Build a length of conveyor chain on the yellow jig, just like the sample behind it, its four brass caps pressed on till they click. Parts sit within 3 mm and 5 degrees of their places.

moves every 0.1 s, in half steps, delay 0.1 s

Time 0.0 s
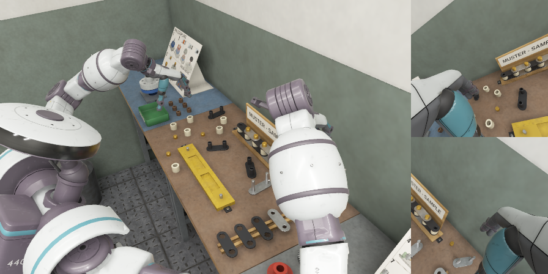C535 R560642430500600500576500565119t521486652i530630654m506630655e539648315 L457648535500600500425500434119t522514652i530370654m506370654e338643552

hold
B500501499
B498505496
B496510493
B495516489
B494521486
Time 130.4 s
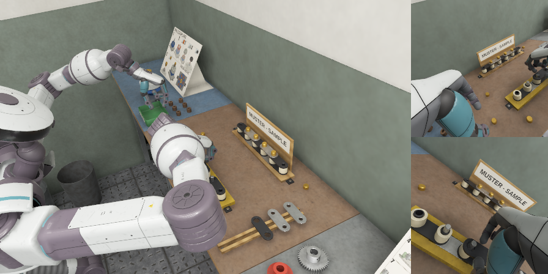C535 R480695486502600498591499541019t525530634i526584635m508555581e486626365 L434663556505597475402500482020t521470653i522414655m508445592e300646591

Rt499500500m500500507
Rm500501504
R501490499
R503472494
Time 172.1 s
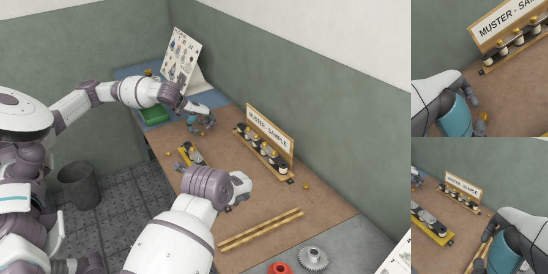C535 R503663404484597520577500563021t524529634i525587635m509554593e438641279 L479701554501600501410501457015t524467634i526417635m508446593e350659590

hold
L500512500
L501524499500502500500
L501530501
L501524501
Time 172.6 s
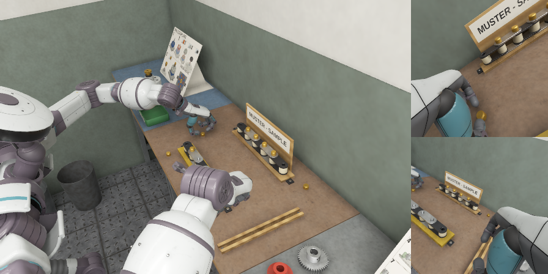C535 R503663404484597520577500563021t524529634i525587635m509554593e438641279 L479704554500600501409501458015t524467634i526417635m508446593e350660590

L500512500
hold
hold
L500502500
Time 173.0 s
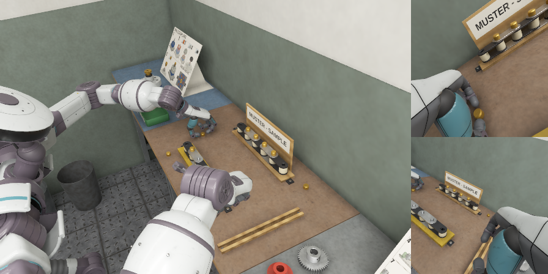C535 R503663404484597520577500563021t524529634i525587635m509554593e438641279 L479707554501600501409501458015t524467634i526417635m508446593e350662590

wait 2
Lt500497500i500503500
Lt500495500i500505500
hold
Li500505500
Li500505500
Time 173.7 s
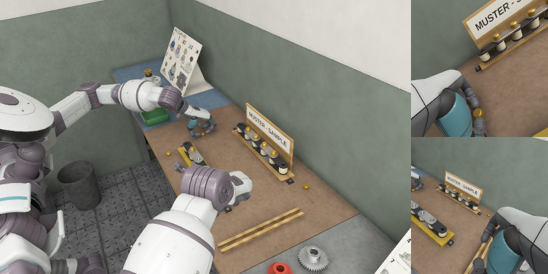C535 R503663404484597520577500563021t524529634i525587635m509554593e438641279 L479707554501600501409501458009t524463634i526421635m508446593e350662590

Lt500498499i500505500
Lt500502499i500501500
Lt500500499i500501499m500500499
Lt501497498i501503498m500500496
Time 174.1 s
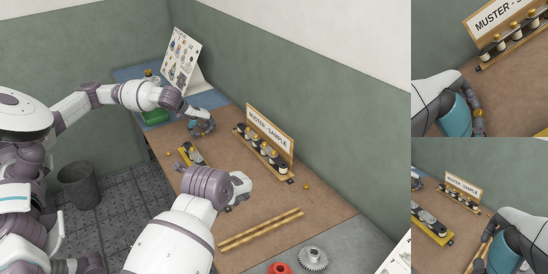C535 R503663404484597520577500563021t524529634i525587635m509554593e438641279 L479707554501600501409501458007t524462633i526425635m508446593e350662590

Lt501495498i501504498
L500490494m500500496
L499472486t501495499i501505499m500500496
L499454466m500500496
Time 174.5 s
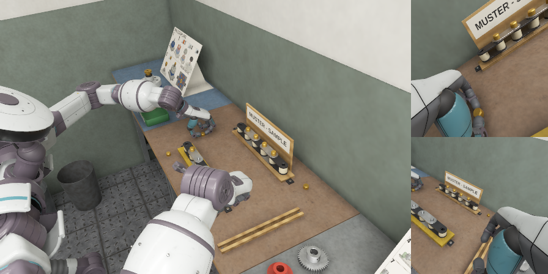C535 R503663404484597520577500563021t524529634i525587635m509554593e438641279 L479707554500600501409501458006t524462632i527426634m509446589e350662590

L497446438m500500496e532478494
L498446411t500495499i500505498m500500496e548476490
L499452398m500500496e557480485
L497458394e563484482
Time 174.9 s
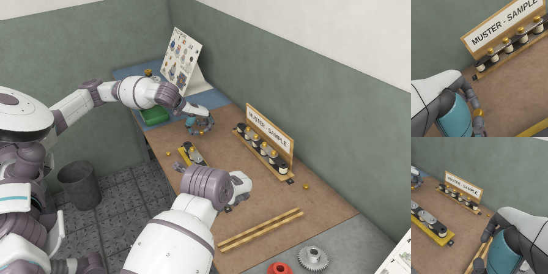C535 R503663405484597520577500563021t524529634i525587635m509554593e438641279 L479697544501600501409501458005t524461633i527426635m509446584e356658589

L496464393t501494498m500499497e570486477
L496468393e574486473
L497470391e579484467
L497476391e581486463
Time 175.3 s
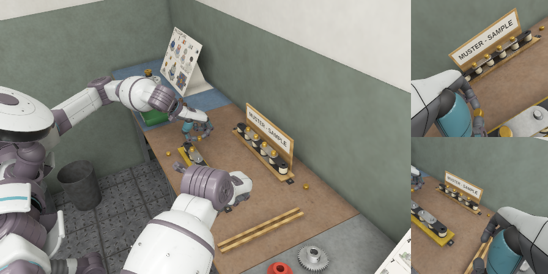C535 R503663404484597520577500563021t524529634i525587635m509554593e438641279 L478688518501600501409501458005t524461633i527426635m509445579e370655584

L496490395e576492461
L498504419e560500468
Re499494499 L499520450e535508480
L499522477
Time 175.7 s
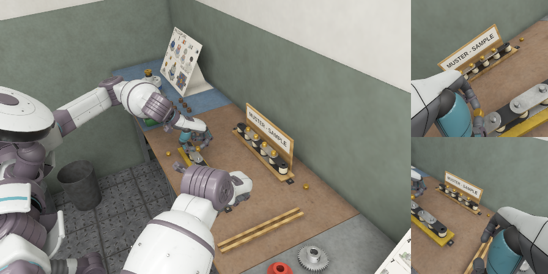C535 R504663404484597520577500563021t524529634i525587635m509554593e438641279 L478685499501600501409501458005t524461633i527426635m509445579e385653577

hold
hold
hold
L500500500
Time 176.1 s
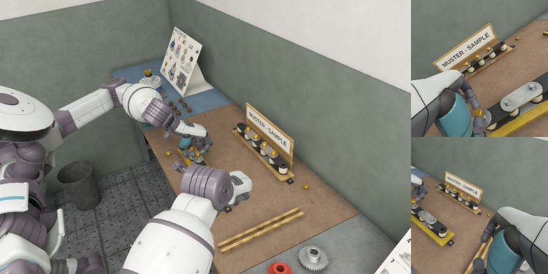C535 R503663405484597520577500563021t524529634i525587635m509554593e438641279 L477688494501600501409501458005t524461633i527426635m509445579e387654576

hold
hold
L500504500497498500500
L500506500496498502500
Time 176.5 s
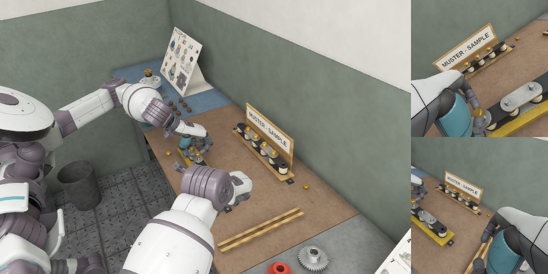C535 R503663404484597520577500563021t524529634i525587635m509554593e438641279 L477688494501600500409501458005t524461633i527426635m509445579e387654576

L501512501
L500514500
L500516500
L500514500
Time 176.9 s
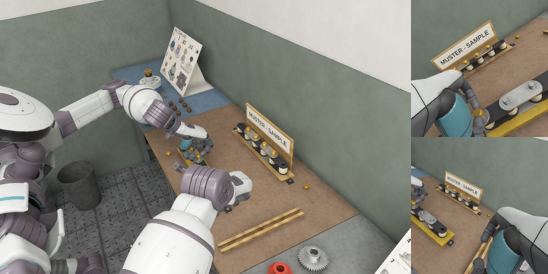C535 R503663404484597520577500563021t524529634i525587635m509554593e438641279 L477690494500600499410499457005t524461633i527426635m509445579e387656576

L500510500
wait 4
Lt501497499i501503499
Lt500499500i500501500
Lt500501500i500499500
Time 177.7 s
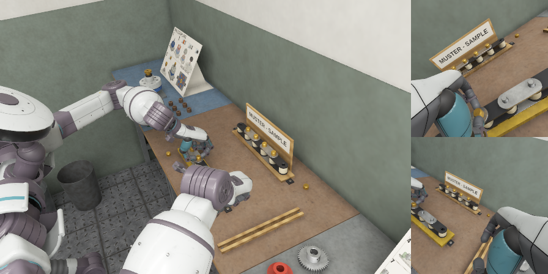C535 R503663404484597520577500563021t524529634i525587635m509554593e438641279 L477692494500600499410499457006t524461633i527426635m509445579e386657576

hold
Lt500501500i500499500
Lt500501500i500499500
Lt500506501i499495500m500500501
Lt501507501i499492499m500501506
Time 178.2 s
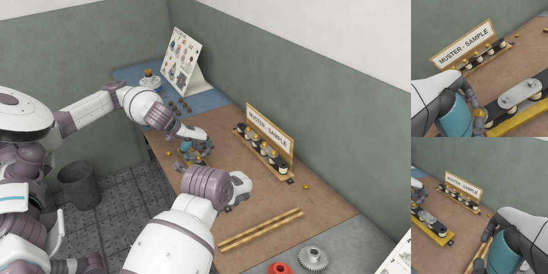C535 R503663404484597520577500563021t524529634i525587635m509554593e438641279 L477692494500600499410499457009t524463633i527424635m509445579e386657576

Lt500504500i499494500m500502509
Lt500499499m500501509
L497490503500498500500m500500507
L489472509500494500500
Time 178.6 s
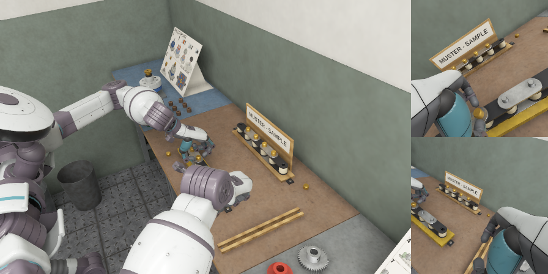C535 R503663404484597520577500563021t524529634i525587635m509554593e438641279 L477692494500600499410499457016t524468634i526417635m509447588e386657576

L470464524500488500500m500499503
L444470543500478500500e459478524
L423482560500470500500e440484532
L415494569503468500500e431492534
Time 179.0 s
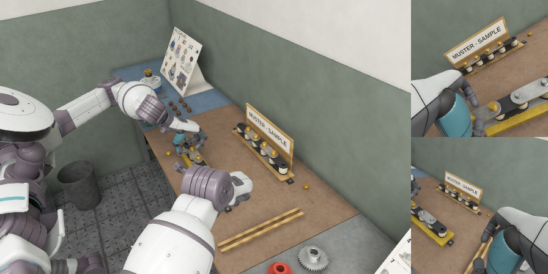C535 R504663404484597520577500563021t524529634i525587635m509554593e438641279 L469686501501600499416500446015t524466633i526417635m509446593e382654579

L414508570503468500500e421482536
L412520569501466501500e415472533
L421536563500466503500e425490526
L433554552503468503500e443514518
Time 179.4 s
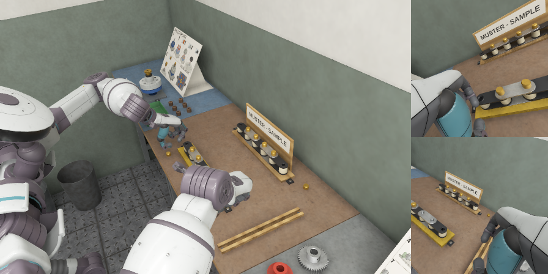C535 R504663404484597520577500563021t524529634i525587635m509554593e438641279 L451688515502600499431501428015t524466633i526417635m509445593e365651586

L452564537503476503500e461526510
L477556519501486501500e480524504
L492540506e496516499
L499520501
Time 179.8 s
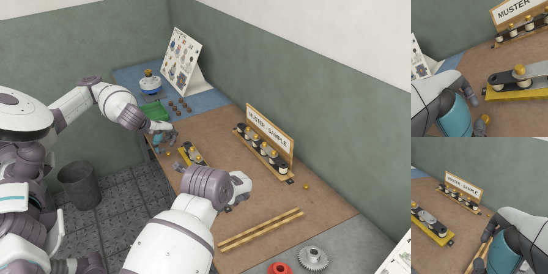C535 R503663404484597520577500563021t524529634i525587635m509554593e438641279 L442700522501600500442501418015t524466633i526417635m509445593e355654589

hold
hold
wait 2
L500510497499498501500
L500522497500498503500
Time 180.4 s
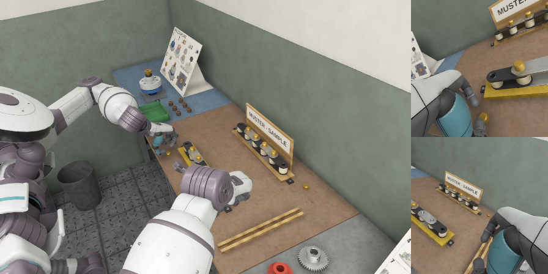C535 R503663404484597520577500563021t524529634i525587635m509554593e438641279 L442701522501600501442501418015t524466633i526417635m509445593e355655589

L500526497
L501522499
L500512500
L500504500
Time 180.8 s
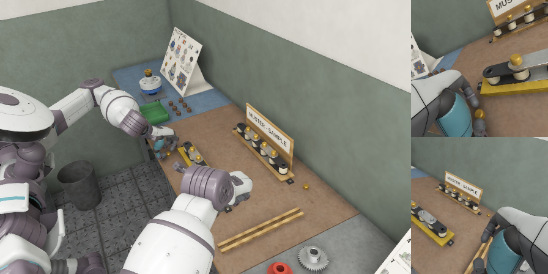C535 R504663404484597520577500563021t524529634i525587635m509554593e438641279 L442706522500600501443500418015t524466633i526417635m509445593e356658589

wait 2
Lt500499500i500502500
Lt501496500i501505500
Li501505500
Lt500497500i500505500
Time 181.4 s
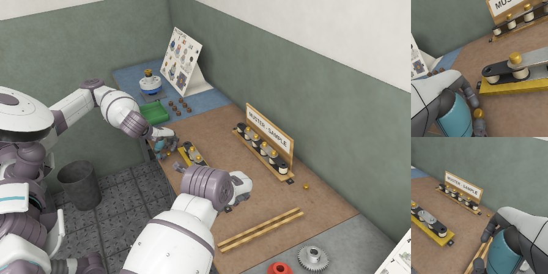C535 R503663404484597520577500563021t524529634i525587635m509554593e438641279 L442706522500600501443500418013t524465633i526419635m509445593e356658589

Lt500498500i501505500
Lt500498500i501505500
Lt500501500i500501500
Lt500501499i500501499
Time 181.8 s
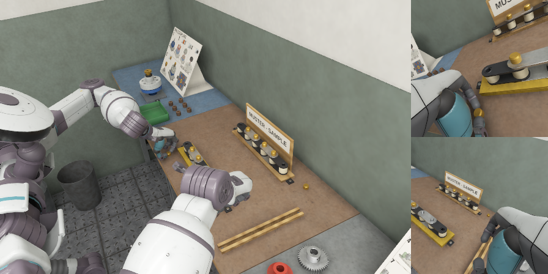C535 R503663404484597520577500563021t524529634i525587635m509554593e438641279 L442706522500600501443500418007t524462633i527425636m509445593e356658589

Lt500498498i500503498m500500497
Lt501495498i501504498m500501496
L500498500m500500496
L501482499t501495499i501505499m500500496
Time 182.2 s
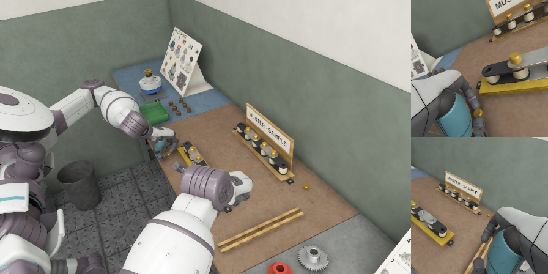C535 R503663404484597520577500563021t524529634i525587635m509554593e438641279 L442706522500600501443500418006t524462632i527426635m509446590e356658589

L504462496500502500500t500495499m500500496
L515440484500510500500m500500496e521468495
L530430470500518500500t501494498i501506497m500500496e531456493
L548432451500522500500m500500496e550436487
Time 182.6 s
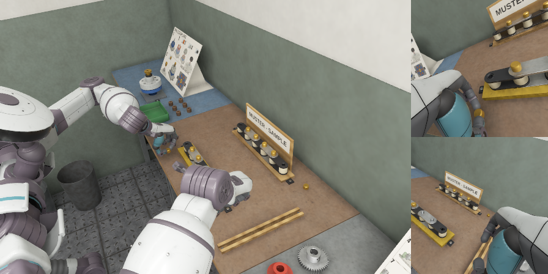C535 R503663405484597520577500563021t524529634i525587635m509554593e438641279 L443699520500600501441500419005t524462633i527427636m509446585e358655589

L560444441500522500500e567440477
L568458432500524500500i501506498m500499497e578466471
L571470429497524500500e579486467
L572480428499524499500e579488461
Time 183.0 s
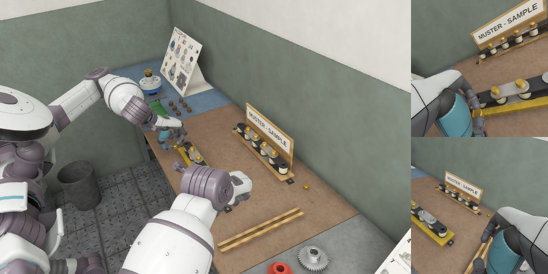C535 R503663404484597520577500563021t524529634i525587635m509554593e438640279 L455687508500600501428501430005t524462633i527427635m509445581e371644584

L573482429499524499500e575492460
L573488426499524499500e573492456
L573496426500524497500e569498458
L569506431500524497500e561506461
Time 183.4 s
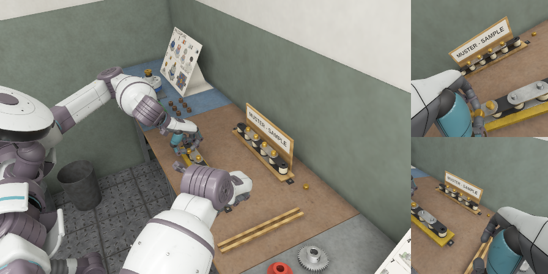C535 R503663404484597520577500563021t524529634i525587635m509554593e438640279 L469683495499600500418500442006t524462633i527427636m509445580e388642575

L560518441499520499500e550514467
L538524462499514499500
L516526482
L506518497
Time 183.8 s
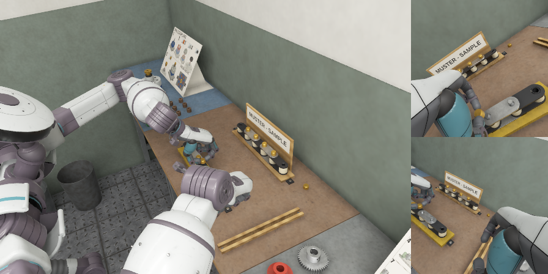C535 R504663404484597520577500563021t524529634i525587635m509554593e438641279 L483685481499600501410500456006t524462633i527427636m509445580e400643567

hold
L500502500
hold
hold
hold
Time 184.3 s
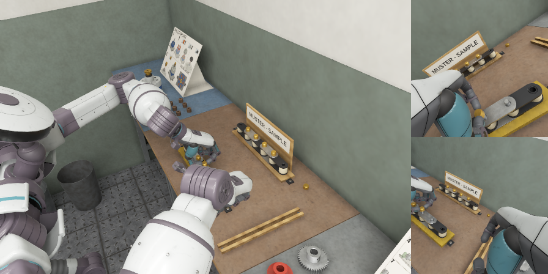C535 R504663404484597520577500563021t524529634i525587635m509554593e438641279 L484688480500600500410500457006t524462633i527427636m509445580e400645567

L500502500
L501506501499502501500
L501510501
L500512500499500501500
L499512499
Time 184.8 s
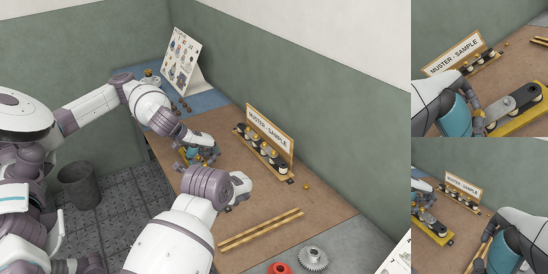C535 R503663404484597520577500563021t524529634i525587635m509554593e438641279 L484689480499600500409499458006t524462633i527427636m509445580e400646567

L500512500
hold
hold
L500500500
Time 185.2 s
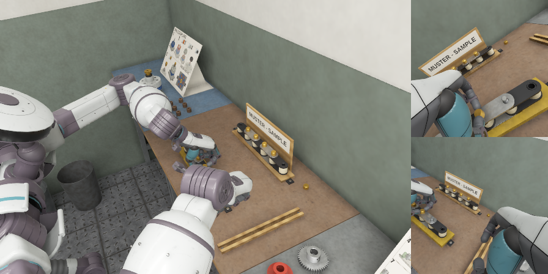C535 R503663404484597520577500563021t524529634i525587635m509554593e438641279 L484692480499600500409499458006t524462633i527427636m509445580e400647567

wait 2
R515508511500498500500t500504499i500497500 Lt501497499i500503498
R529516524499498499500t500503499i500498500 Lt500499500i500501500
R548526539496498496500t500508497i501492497m500500497 Lt500501500i500499500
R561532548494496495500t500501500i500498500m500501500 L500498503
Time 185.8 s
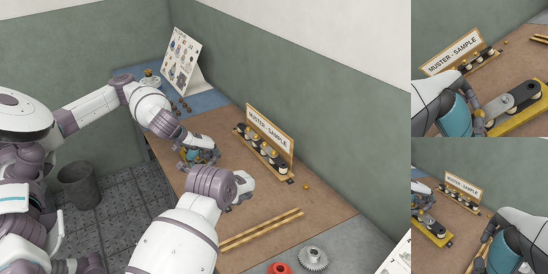C535 R505664406484597520577499564018t524531633i525585635m509554593e441640281 L484691480499600500409499458006t525462633i527427636m509445580e400647567

R572536555494496495500t500502500i500497500m500500499e560484556 L492488514t500501500i500499500
R576538559494496495500t501507498i501493498m500500497e560484558 L481474529499502499500t500501500i500499500
R578536560494496492500t500499501i500501501m500500501e561488564 L464464554494506497500t500504500i500496500m500500501e431488548
R576536562494498492500e558494567 L449464576491508498500t500502500i499494499m500501506e401490564
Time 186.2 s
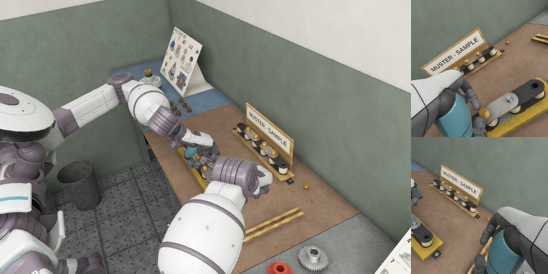C535 R519671416486598516575500566012t524535632i526581634m509555592e453637293 L483690482499600500409499458008t524463633i527425636m509445580e397646569

R576536562494498492500e557496568 L443464592491508498500t499500500i499496499m500502509e383498569
R576538562494496492500m500500501e554498571 L439466593491508498500t500498500m500501509e372502565
R578540560494496492500e551500574 L439468593491510498500m500500506e366502556
R578538560494496492500e548502577 L442468593491510498500m500499504e362500550
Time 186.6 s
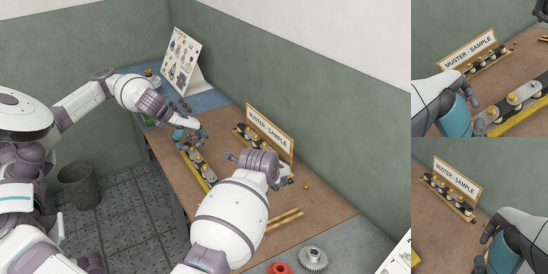C535 R537680430490599510573500569014t524534633i526582635m509555593e466636308 L471681500502600494407499464011t524465633i526420635m509446588e373645583

R576540559494496492500e547506579 L440472594490508499500e364504538
R578540560494496492500e543508580 L440470594490508499500e364502530
R579540559494498492500e540508583 L440470594491508498500m500500501e364502521
R575542558494498492500e536512585 L440470594490508496500e366504513
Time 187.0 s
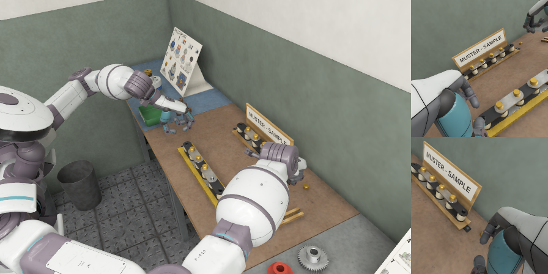C535 R554688443494600505570500571014t524534633i526582635m509555593e476637325 L458675520503599487405499470011t524464633i526420635m509446592e344645592

R572542555495496493500e532516584 L439470593491510498500e374502504
R564542548495496493500e526514575 L439470593491510498500e382500495
R547538535e518516557 L442472593491508498500e391500492
R529530521498500493500 L444472587491508498500e405498488
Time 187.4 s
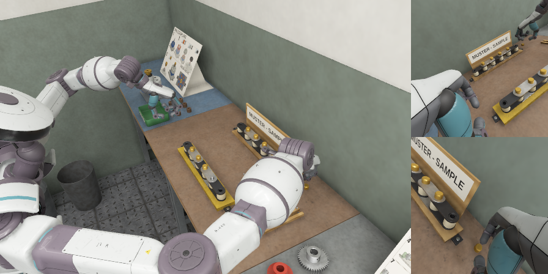C535 R569697454498600501568501573014t524534633i526582635m509555593e483640344 L445668540505598481403500477011t524464633i526420635m509446593e317646593

R514516508 L453476571491506498500
R504504501500500497500 L464482554493504499500
L481490529
R500500500
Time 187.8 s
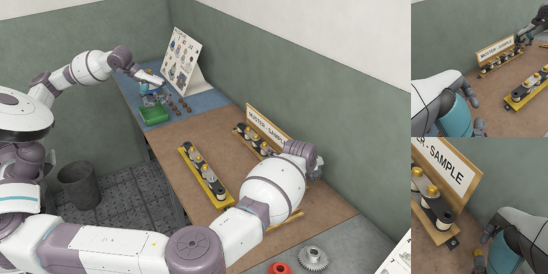C535 R573701457501600500568500573014t524534633i526582635m509555593e485642348 L435663555506597475402501482011t524464633i526420635m509446593e300646591

hold
hold
L500500500
hold
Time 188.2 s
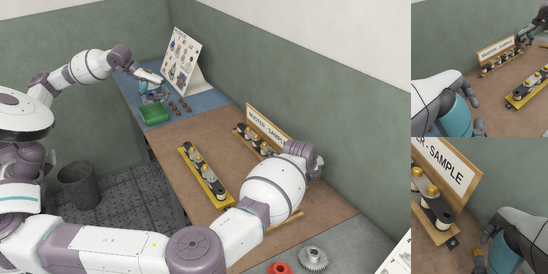C535 R573702457501600500568499573014t524534633i526582635m509555593e485642348 L434663556505597475402501482011t524464633i526420635m509446593e299646590

R500502500
R503510500
R503520500
R501524499
R500520500
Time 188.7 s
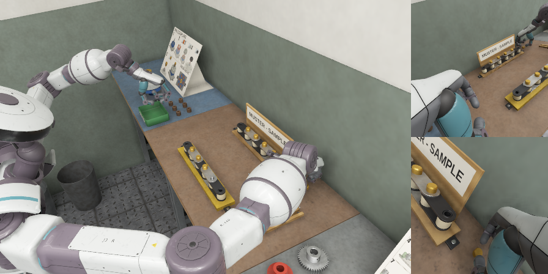C535 R573703457501600500568499573014t524534633i526582635m509555593e485643348 L434663556505597475402500482011t524464633i526420635m509446593e299646590

R500512500
hold
hold
hold
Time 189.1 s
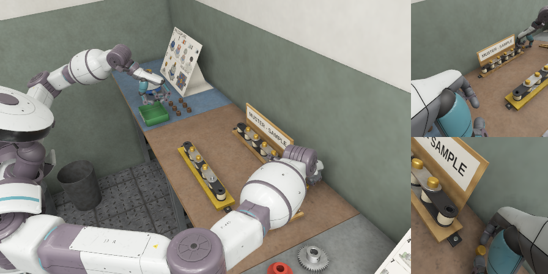C535 R573706457501600500568499573014t524534633i526582635m509555593e485645348 L434663556505597475402500482011t524464633i526420635m509446593e299646590

Rt500504500i500496500
Rt500505500i500495500
Ri501495500
Ri501495500
Rt500501500i501495500
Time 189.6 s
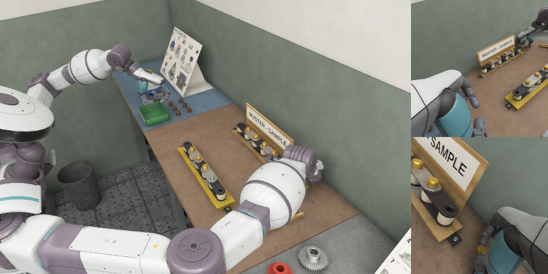C535 R574706457501600500568499573007t524538633i526577635m509555593e485645348 L434663556505597475402500482011t524464633i526420635m509446593e299646590

Rt500497500i500499500
Rt500500499i500499499m500500499
Rt500503498i500497498m500499496
Ri501496498
Rm500500496
